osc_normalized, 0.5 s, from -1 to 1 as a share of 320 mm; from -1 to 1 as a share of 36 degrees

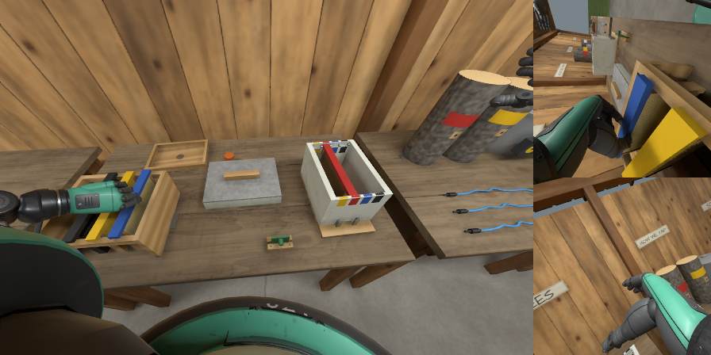R 446 -319 484, 65 74 -20, 75 -57 34, 96, tips 15 -12 123, 21 106 124, 4 106 125, -13 107 122, -28 104 102. L 314 461 153, 66 17 -73, -24 97 1, 9, tips 15 -29 124, 15 -64 125, 7 -44 68, -10 -41 61, -21 -40 55. Base. Head 10 47. Camera 86 14 586, 65 12 -75, 17 -99 0

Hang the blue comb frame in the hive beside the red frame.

[0.000, 0.000, 0.000, 0.000, 0.000, 0.000, -1.00, 0.000, 0.000, 0.000, 0.000, 0.000, 0.000, 0.000, 0.000, 0.000, 0.000, 0.000, 0.000, 0.000, 0.000, 0.000, 0.002, -0.004, 0.264, 0.000, 0.000, 0.000, 1.00, 0.000, 0.000, 0.000, 0.000, 0.000, 0.000, 0.000, 0.000, -0.012, 0.000, -0.004, -0.010, -0.003, -0.002, -0.009, 0.000, 0.000, 0.000, 0.000, 0.000]
